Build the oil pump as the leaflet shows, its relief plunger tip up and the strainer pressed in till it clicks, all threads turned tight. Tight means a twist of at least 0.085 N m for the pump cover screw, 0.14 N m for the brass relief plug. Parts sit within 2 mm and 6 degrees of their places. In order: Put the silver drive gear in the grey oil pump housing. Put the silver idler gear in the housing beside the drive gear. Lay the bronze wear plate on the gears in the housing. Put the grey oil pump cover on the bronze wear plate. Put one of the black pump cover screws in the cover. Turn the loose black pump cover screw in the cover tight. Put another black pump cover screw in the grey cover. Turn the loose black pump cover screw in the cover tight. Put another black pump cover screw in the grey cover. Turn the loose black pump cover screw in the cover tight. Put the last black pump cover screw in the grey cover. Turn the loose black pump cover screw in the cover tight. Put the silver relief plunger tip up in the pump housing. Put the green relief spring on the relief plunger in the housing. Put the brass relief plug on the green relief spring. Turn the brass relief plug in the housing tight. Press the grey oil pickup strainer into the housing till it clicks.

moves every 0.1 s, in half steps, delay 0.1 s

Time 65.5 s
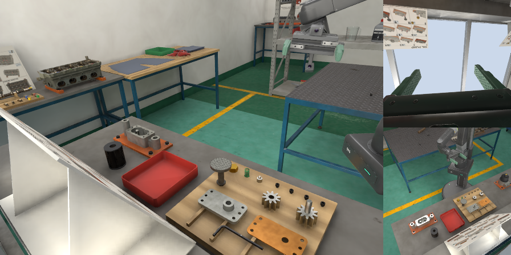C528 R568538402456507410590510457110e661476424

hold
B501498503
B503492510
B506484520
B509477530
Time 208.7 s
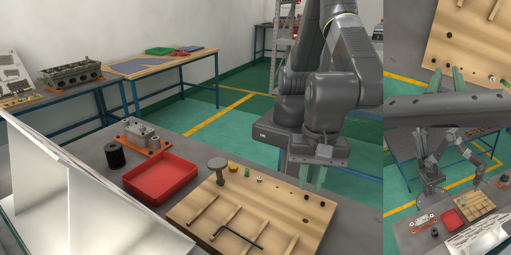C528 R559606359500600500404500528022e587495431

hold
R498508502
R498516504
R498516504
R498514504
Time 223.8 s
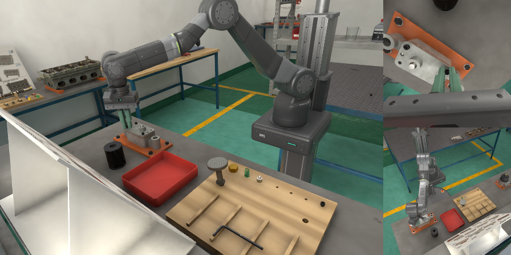C528 R433604450500600501401500515008e519515464

R504496500500618500500
R504496500500618500500
R504494500500618500500
R504494500500618500500
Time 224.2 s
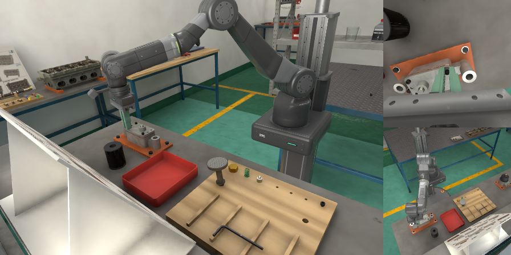C528 R433604450500600500450500586008e519515464

R504494500502618500500
R504494500502620500500
R504494500500620500500
R504494500500618500500
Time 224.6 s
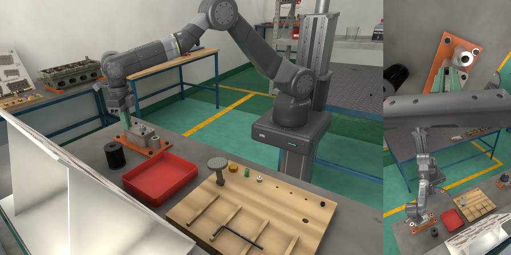C528 R433604450501600500547500588008e519515464

R504494500500618500500
R504492500500618500500
R502492500500618500500
R502492500500618500500
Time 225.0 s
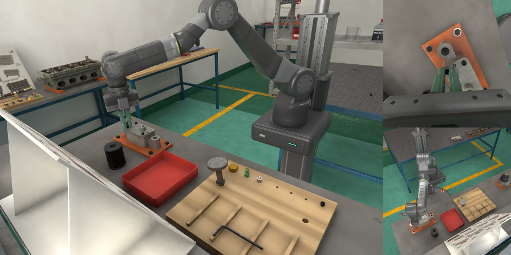C528 R433604450501600499598500519008e519515464

R502492500502618502500
R502492500502618502500
R504492500500618500500
R504492500500610500510
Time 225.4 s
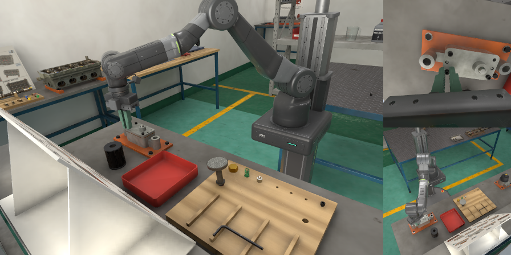C528 R433604450500600500576500435008e519515464

R504492500500568500505
R504492500500524502500
hold
R504496500500492500500
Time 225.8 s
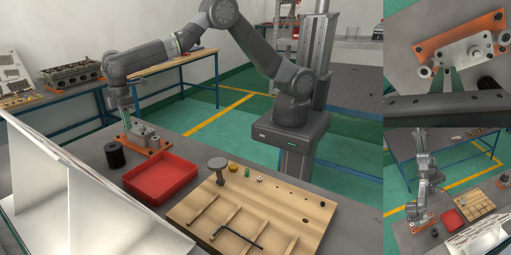C528 R433603450499600500553500415013e520514464

R502500502500450498500
R502500502500406500500
R502500500500386500500
R502498500500382500500
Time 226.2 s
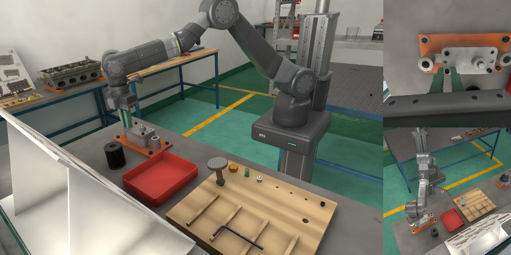C528 R433603450500600500586500449013e520514464

R502498500498380500500
R504498500498382500500
R504498502500382500500
R502498502500382500500
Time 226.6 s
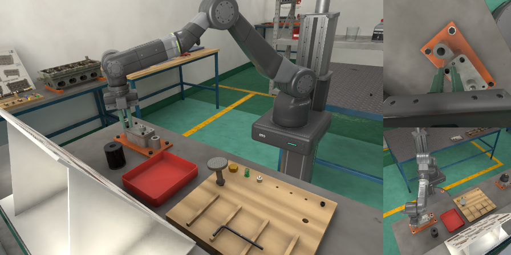C528 R433603450500600500589500546013e519514464

R502498500500382500500
R504498500500382500500
R504498500500382500500
R502498500500382500500
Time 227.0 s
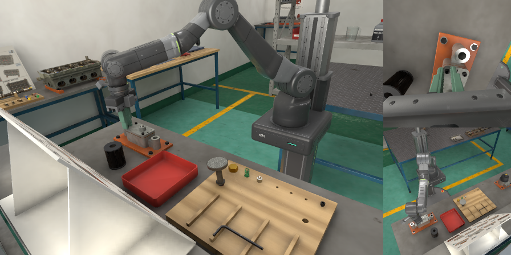C528 R433603450500600500531500595013e519515464

R502498500500382498500
R502498500500382498500
R502498500498382500500
R504496502498382500500
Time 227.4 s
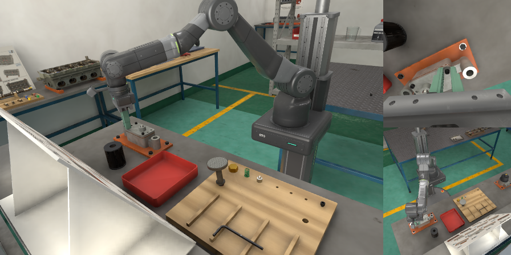C528 R433603450501600500436500577013e519515464

R504496502500382500500
R502498500500382500500
R502498500498382500500
R502498500498382500500
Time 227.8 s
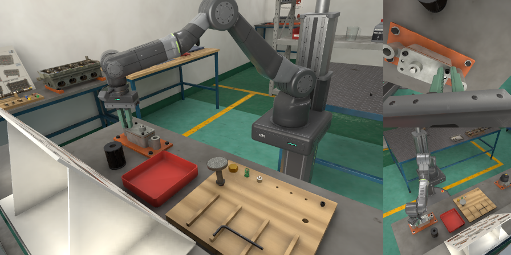C528 R433603450501600501400501498013e519515464

R502498500498382502500
R502498500500382502500
R504498502500382500500
R504498500500382500500
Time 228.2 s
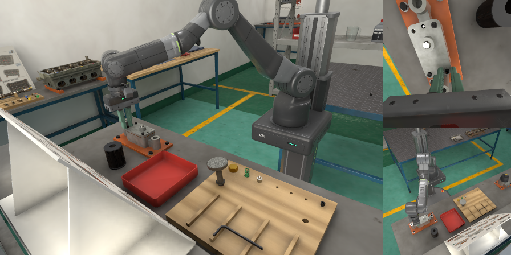C528 R433603450500600500439500421013e520514464

R502498500498382500500
R502496500498390500487
R502498502500432500500
R504498500500476500500
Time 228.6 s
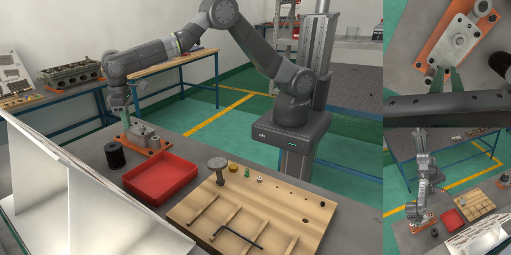C528 R432603450500600500506500400013e519514464

hold
hold
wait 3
R502498500500550500500
R502498500500598500500
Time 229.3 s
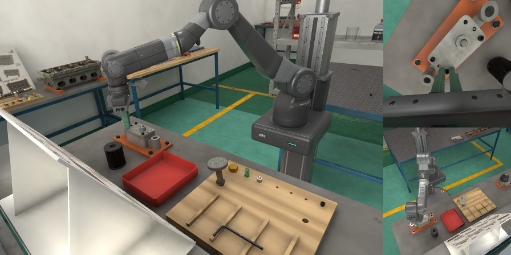C528 R433603450500600500510500401009e519514464

R502498500502616500500
R502498500502618500500
R502498500502618502500
R502498500502618502500
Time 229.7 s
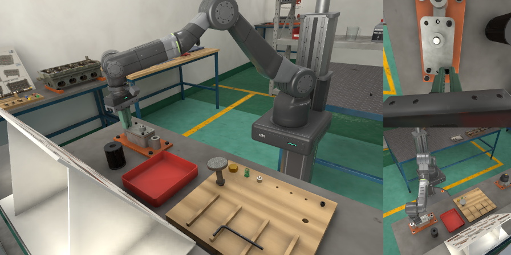C528 R433603450500600500427500432009e519515464

R502498500500618500500
R504498500500618500500
R504496500500618500500
R504496500500618500500
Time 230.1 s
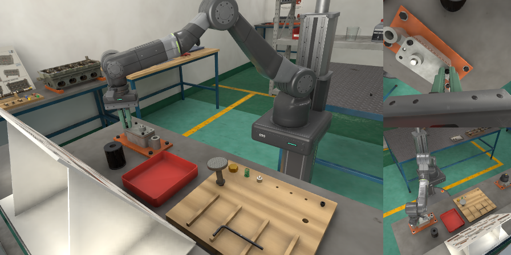C528 R433603450500600500401500515009e519515464

R504496500500618500500
R504496500502618500500
R504496500502618500500
R504496500500618500500
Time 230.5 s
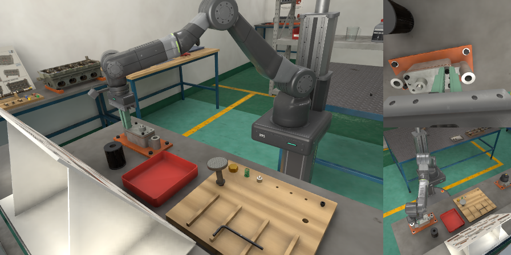C528 R433603450501600501450500586009e519515464

R504496500500618500500
R504496500500618500500
R504496500500618500500
R504496500500618500500
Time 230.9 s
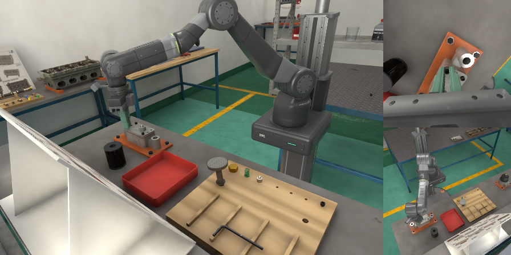C528 R433603450501600500536500593009e519515464

R504496500502618500500
R504496500502618500500
R504496500500618500500
R504496500500618502500
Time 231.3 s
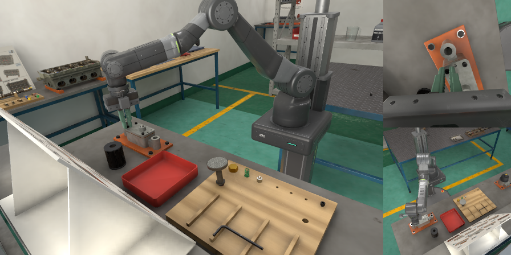C528 R433603450501600500595500530009e519515464

R502496500500618502500
R502496500500618500500
R502496500500618500500
R502496500500610500510
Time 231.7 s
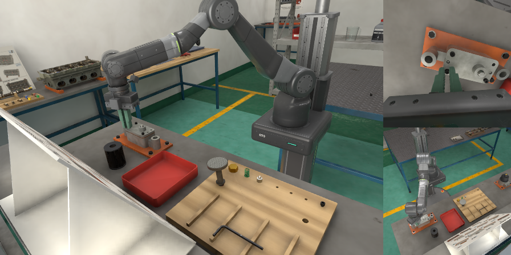C528 R433603450500600499583500444009e519514464

R502496500500568500504
R502496500500524500500
hold
R504498500500492500500
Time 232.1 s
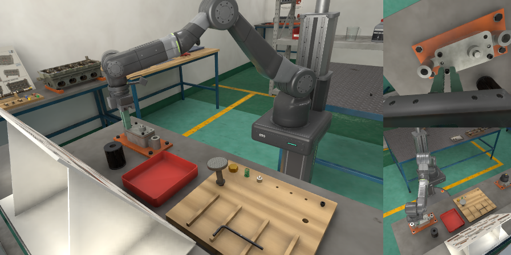C528 R432603450500600499553499415019e519514464

R504498500500450500500
R504498500500406502500
R502498502500386502500
R502498502500382500500
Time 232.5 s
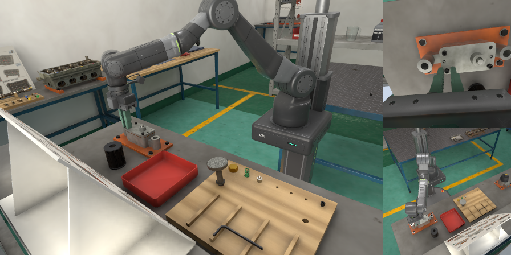C528 R433603450499600500586500449013e520514464

R502498500500382498500
R504498500498382500500
R504498500498382500500
R504498502500382500500
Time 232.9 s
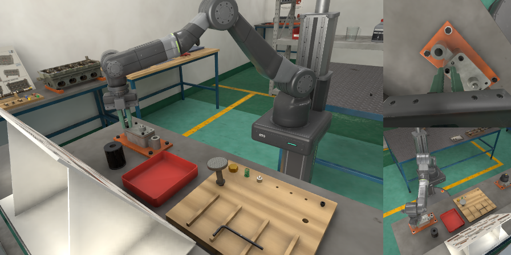C528 R433603450500600499597500525013e519514464

R502498500500382500500
R502498500500382500500
R502498500500382500500
R504498500498382500500
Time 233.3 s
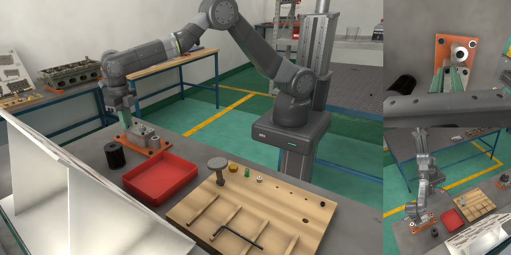C528 R433603450500600500531500595013e519515464

R504498500498382500500
R502496502500382500500
R502498502500382500500
R502498500500382500500
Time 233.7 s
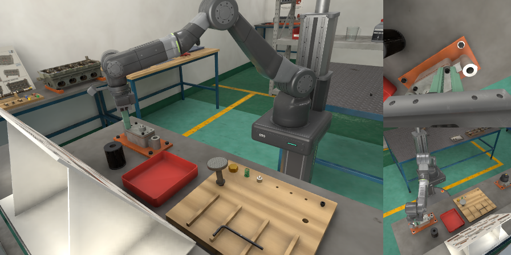C528 R433603450501600500445500583013e519515464

R502498500500382500500
R502498500500382500500
R502498500498382500500
R504498500498382500500
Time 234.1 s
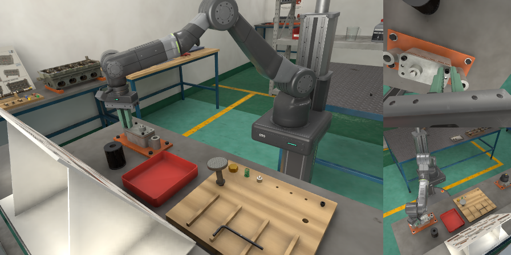C528 R432603450500600501400500509013e519515464

R504498502500382500500
R502498500500380500500
R502498500498382500500
R502498500498382500500
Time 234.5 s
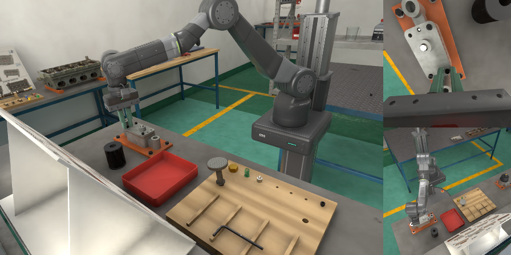C528 R432603450500600501431501427013e519515464

R504496502498382502500
R504496500500390500487
R502498500500432500500
R502500500500476500500
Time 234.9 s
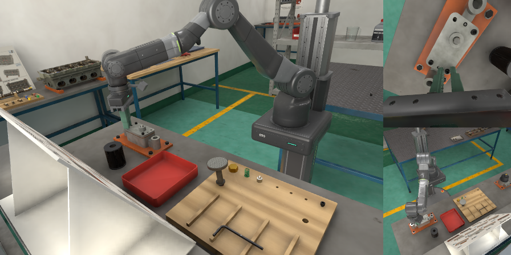C528 R433603450500600500506500400011e519514464

hold
hold
hold
R502498500500550500500
R502500500500600500500
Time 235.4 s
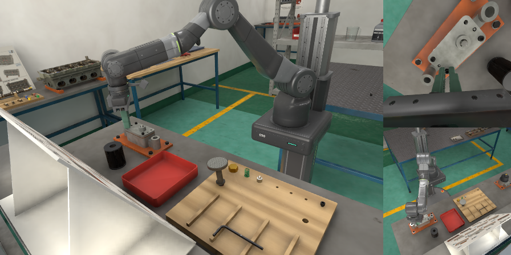C528 R433603450500600500506500400008e519514464

R502500500500616502500
R502500500502618502500
R502500500502618500500
R502500500500618500500
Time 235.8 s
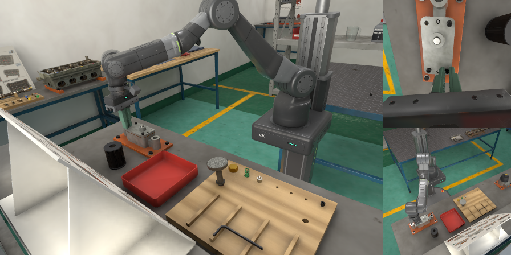C528 R433603450500600501427500432008e519515464

R502500502500618500500
R502500502502618500500
R504500502502618500500
R504500500502618500500
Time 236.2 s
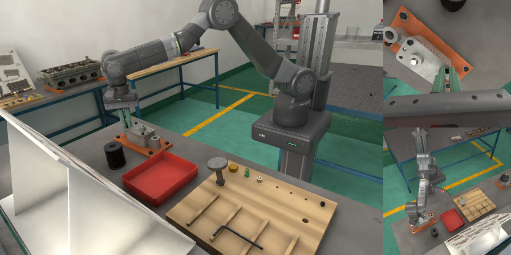C528 R433603450500600501401500515008e519515464

R504500500500618500500
R504500500500618500500
R504500502502618500500
R504500500502618500500
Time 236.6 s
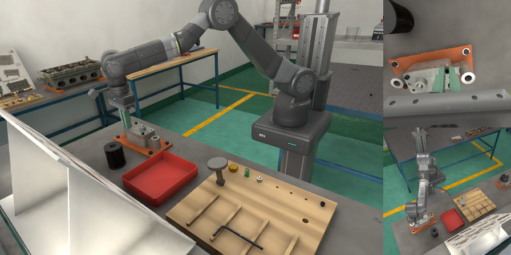C528 R432603450500600500450500586008e519515464

R504500500500618500500
R504500500500618500500
R504500500500618500500
R504500500500618500500
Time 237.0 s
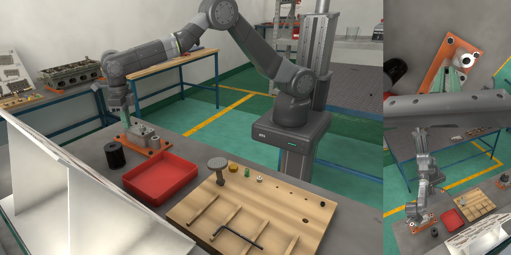C528 R432603450500600500536500593008e519515464

R504500500500618500500
R504500500502620500500
R504500500502620500500
R504500500500618500500
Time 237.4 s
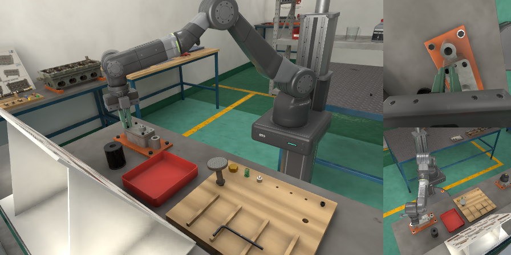C528 R433603450500600500596500529008e519515464

R504500500500618500500
R502500500500618500500
R502500500500618500500
R502500500500610500510
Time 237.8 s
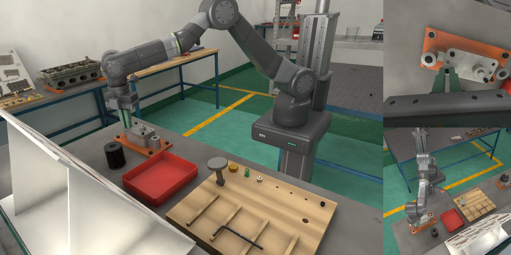C528 R433603450500600499589500454008e519514464

R502500500500568500505
R502500500500524500500
hold
hold
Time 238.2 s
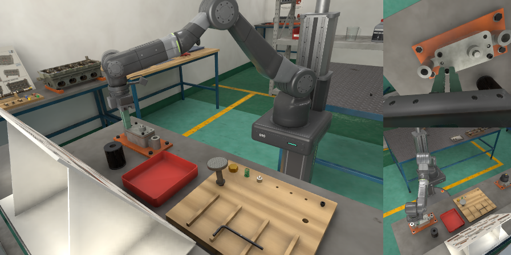C528 R433603450500600499552499415013e519515464

hold
R504496500500492502500
R504496500500450500500
R502498500500406500500
